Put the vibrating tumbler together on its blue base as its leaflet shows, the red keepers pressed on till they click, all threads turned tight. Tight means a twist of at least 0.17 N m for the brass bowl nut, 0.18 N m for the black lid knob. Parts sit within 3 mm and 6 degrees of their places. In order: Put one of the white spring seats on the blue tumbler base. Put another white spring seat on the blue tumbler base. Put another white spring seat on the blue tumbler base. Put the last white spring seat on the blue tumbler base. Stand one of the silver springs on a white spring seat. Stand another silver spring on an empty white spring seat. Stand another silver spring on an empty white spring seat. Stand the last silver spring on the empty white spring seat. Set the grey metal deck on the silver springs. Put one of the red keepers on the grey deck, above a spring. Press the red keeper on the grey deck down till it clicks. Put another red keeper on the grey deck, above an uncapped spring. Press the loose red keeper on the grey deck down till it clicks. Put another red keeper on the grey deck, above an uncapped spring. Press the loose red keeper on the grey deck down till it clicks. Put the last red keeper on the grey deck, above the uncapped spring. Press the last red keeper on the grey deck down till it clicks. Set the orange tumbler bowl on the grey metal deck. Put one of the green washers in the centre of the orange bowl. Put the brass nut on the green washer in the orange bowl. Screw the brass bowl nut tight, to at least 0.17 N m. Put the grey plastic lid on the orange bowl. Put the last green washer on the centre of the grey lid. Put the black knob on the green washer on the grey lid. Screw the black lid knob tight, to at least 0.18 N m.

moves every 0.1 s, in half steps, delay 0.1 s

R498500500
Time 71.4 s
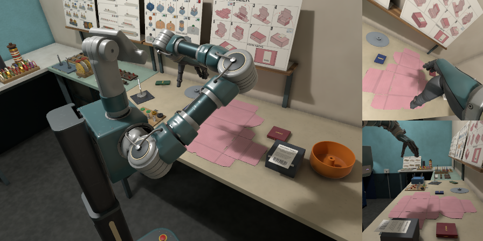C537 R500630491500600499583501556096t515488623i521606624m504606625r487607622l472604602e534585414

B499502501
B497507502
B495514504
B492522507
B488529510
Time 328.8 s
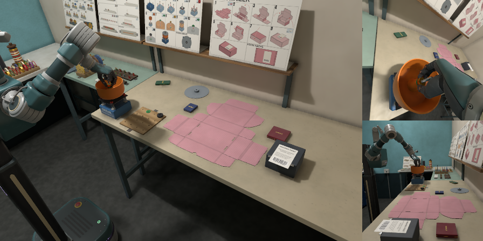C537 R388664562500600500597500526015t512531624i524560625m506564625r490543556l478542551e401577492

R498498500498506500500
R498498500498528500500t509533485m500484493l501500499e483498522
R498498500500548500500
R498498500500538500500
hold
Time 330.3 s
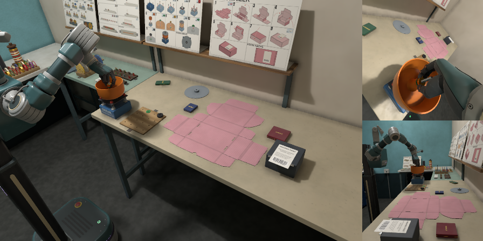C537 R388664562500600500594500466015t513531624i524560625m507564625r490543556l478542551e395582504

hold
R498498498500504500500t513534485m498483492
hold
Rt511526490i497488496m499487494
Rt503509498i499496499m501496499
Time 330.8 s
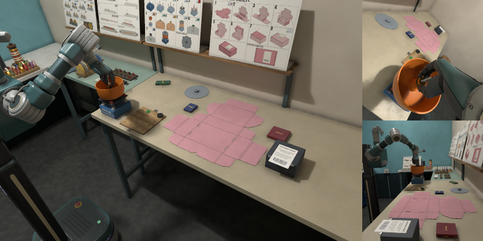C537 R388664562500600499589500455015t512532624i524560625m504563625r490543556l478542551e395582504

Rt500499500i500501500m501501501
Rt500499500m501502501
Rt500499500i500502500m501502500
R496500499t501499500i500502500m501503500
R496500499500492500500t501495500i500506500m501505500r500499501l500499501
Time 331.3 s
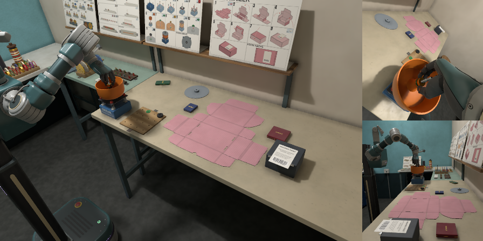C537 R388664562500600499589500454021t511528624i525563625m506566625r490543556l478542551e395582504

R496500501500454500500t503495500i499506500r500499502l501497503
R496498501500412500500t503497500m500501500r500498506l500499504
R496498499500388500500t502500500r500499504l500499503e542484431
R496498497502382500500t501501500r500497505l500499506
R494500499502382500500r500498504e558504409
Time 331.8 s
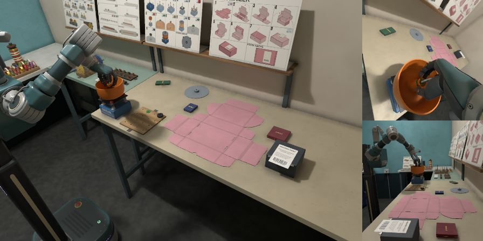C537 R388664562500600499597501526029t514525624i524569625m506569625r490541561l478539555e403580491

R494500499500382498500
R494498499500384498500e557530403
R496498499500392500500r500501501
R498498500502428500500r500501501
R498498500r500501501
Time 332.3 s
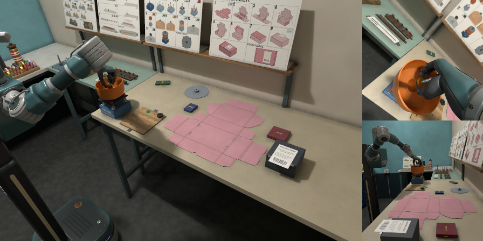C537 R388664562501600499537501593029t514525624i524569625m506569625r490540565l478539559e416586471

Rr500501501
hold
Rt501502500i500498500m500497500
R498500500t501505500i500495500m500495500
Ri500495500m500495500
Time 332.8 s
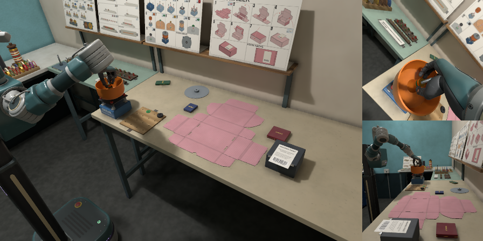C537 R387664562500600500535500594025t515526624i524567625m506566626r490541566l478539559e416587470

Rt500499500i500495500m500495500
Ri500495500m500494500
Ri500495500m500499500
Ri500495500
Ri500494500m500501499
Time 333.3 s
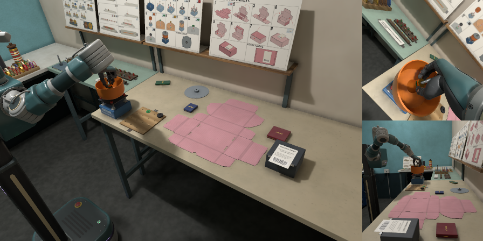C537 R387664562500600500535500594022t515525624i524559626m506563626r490541566l478539559e416587470

R496500499500504500500i500496500
R496500499500530500500t501512498i499495498m500493498r500500499e487484522
R496500499500560500500t502521495i498491496m499488496r500500497l501501497
R498498500500552498500t502522493i497490495m499488495
Rt502522492i497490495m499486493r500500497
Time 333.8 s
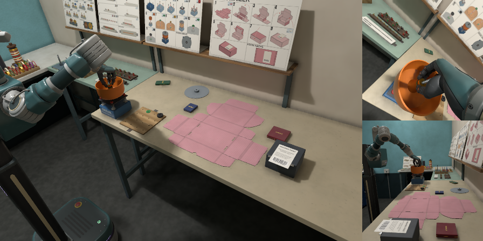C537 R387664563500600500561500579013t516530624i523554624m506563626r491541563l479540557e413584477

R500498498500504500500i498493497m500485493r499500497l500500498
Rt502523491i499492496m500484492l500500498
R500498498t501520493i499493497m500486494r500500498
Rt500508498i499497499m499495498r501500500l501500500
Rt499500500i499501500m499500500r501500502l500500501
Rt500499500i499501500m499501500
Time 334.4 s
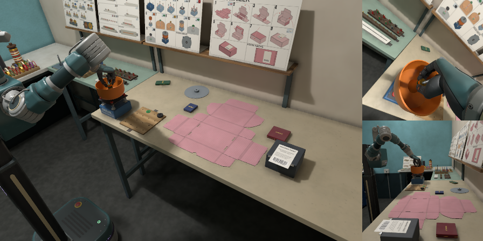C537 R387664562500600500562500578014t516530624i523555624m506564626r491540561l479540555e413584477

Rt500498500i499502500m500502500l500500501
Rt500498500i500502500m500502500
R500500498500496500500t500496500i500506500m500504500
R500500498500468500500t499496500i500511500r499500502l500500502
R498500498500438500500i500512500e523520453
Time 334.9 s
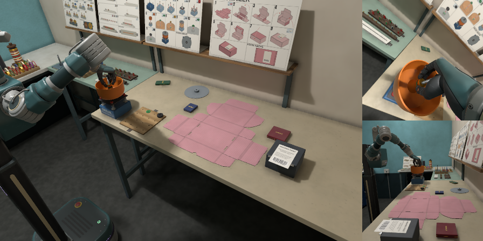C537 R387664562500600500556500583025t516525624i523562624m506568626r491540563l479540556e414585475

R498498498500448498500i501508501l500499502
Rt500501501i501502501r500500502l500500502
R496498501500496500500
Rl500500501
hold
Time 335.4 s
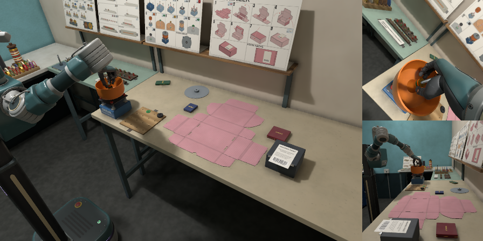C537 R387664562500600500535500594029t515525625i524569625m506569626r490540566l478539559e416586470

hold
Rt500501499
Rt500507499i500495500m500494499
Rt500506500
R496500499t499500500i500495500m500494500
Rt500499500i500495500m500495500
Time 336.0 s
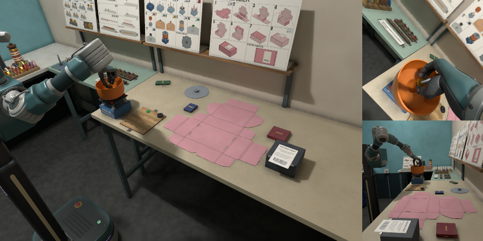C537 R387664562500600500535500594022t515527625i524564625m506564625r490540566l478539559e416586470

Ri500495500m501500500
Ri500495500
Ri500494500
Rt500503500i500498500m500499500
R496498499500516500500t501514497i498495498m499493498r500500499l501500499
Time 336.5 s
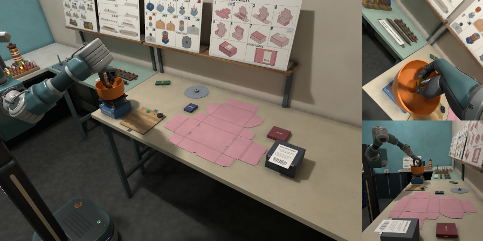C537 R387664562500600500535500594021t515525625i524558626m507564625r490540566l478539559e416586470

R498500500500548500500t502523493i498492496m499489496r500500497l501500497
R498498500500558500500t502520494m499491496
R498498500500536498500t504522493i498490496m500489495r500500497
Rt503523492i497490496m500487494r500500497l501500498
R500498498500502500500t503524491m499486493l501501498
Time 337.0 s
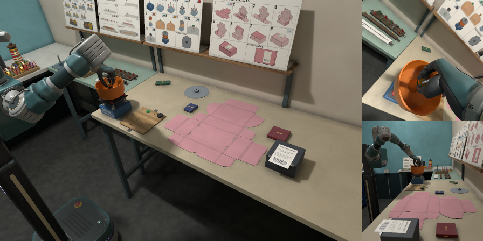C537 R387664562500600500562500579014t515530624i524556624m506563625r490540562l479539556e413584476

Rt503527489i497489495m499484492r500500497l500501498
Rt503530488i498487495m499482492r500500497l500500498
Rt501517495i499493497m500490496r500500499l500500499
Rt500501500i499500500m500499500r500500501l500500501
Rt499499500i499502500m500501500
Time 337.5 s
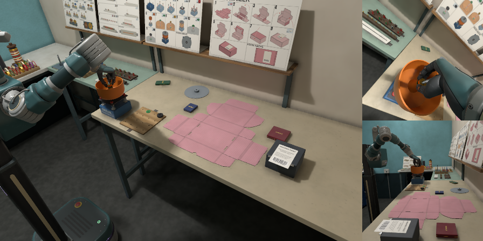C537 R387664562500600500562500578014t516530624i524556624m506563626r491540559l479540554e413584476

Rt499498500i500502500m500502500
Rt499498500i500502500m500502500
Rt500498500i500502500m500502500
R498500498500484500500t500496500i500508500m500503500r500500502l500500501e504500488
R496500497500452500500t500496500i500510500r500500503l501499503
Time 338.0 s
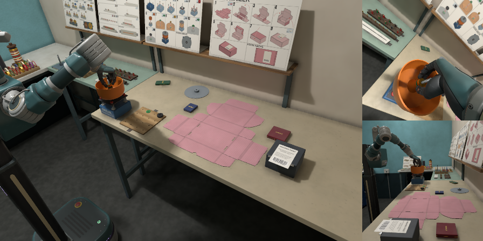C537 R388664562500600500559500580023t515526624i524561625m507567626r491540561l479540555e413584475

R496498499500440498500i500509500r500501503l500499504
R498498500500462498500t499500500i500504500r499500503
Rt500502500i500500501
Rt500502500r500500502l500500501
Ri500499500
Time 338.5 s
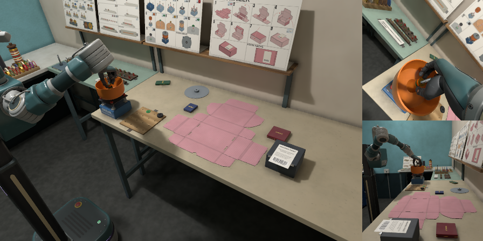C537 R387664562500600500535500594029t515525624i524569626m507568626r490540565l478539559e416586470

hold
Rt500502500i500496500m500497500
Rt500505500i500495500m500494500
hold
R498500498t500499500i500494500m500494500
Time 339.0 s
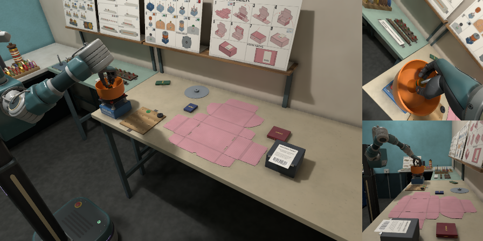C537 R387664562500600500535500594023t515526625i524564625m507564626r490540566l478539559e416587470

Rt500499500i500495500m500499499
Ri500495500
R496500499t500502500i500498500m500497499
Rt501514497i499494498m499492498r500500499l501500499
R496498499500504500500t502525492i498489495m499487495r500500497l501500497
R496500499500532500500t503526491i498488495m499486494
